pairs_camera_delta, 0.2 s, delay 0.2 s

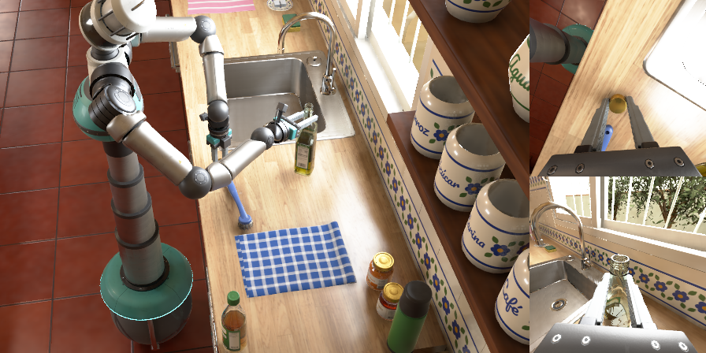R 142 -193 2059, 65 -36 67, 74 50 -45, 27. L -153 -49 2227, -2 69 72, 70 -50 50, 31. Camera 1599, 2 -69 -72

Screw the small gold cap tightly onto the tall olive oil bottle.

R: position x=-1 y=-1 z=+1 rotation rx=+0.2 ry=-0.2 rz=+0.1 grip=-27 | L: position x=+0 y=+0 z=+0 rotation rx=+0.0 ry=+0.0 rz=-0.1 grip=-31
